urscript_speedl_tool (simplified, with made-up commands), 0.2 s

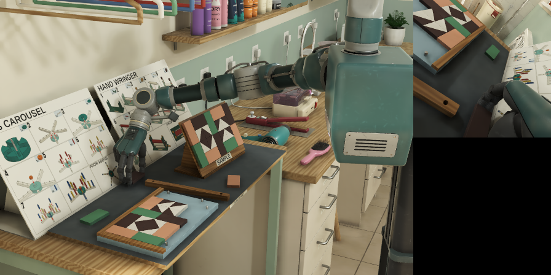R -205 695 1583, -1 100 -1, -41 -2 -91, 68, tips 15 2 125, 24 85 126, 7 85 125, -9 41 58, -21 41 53. Base. Camera 1609, 0 34 94, 100 -1 0

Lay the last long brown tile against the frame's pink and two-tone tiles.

speedl(in_tool([0.055, 0.031, -0.127, 0.03, 0.00, 0.49]), a=5)
rq_move(114)
set_thumb([0.000, 0.000, 0.000])
set_index([0.000, 0.000, 0.000])
set_middle([0.000, 0.000, 0.000])
set_ring([-0.005, 0.004, -0.007])
set_little([-0.001, 0.005, -0.008])
set_base([0.000, 0.000, 0.00])
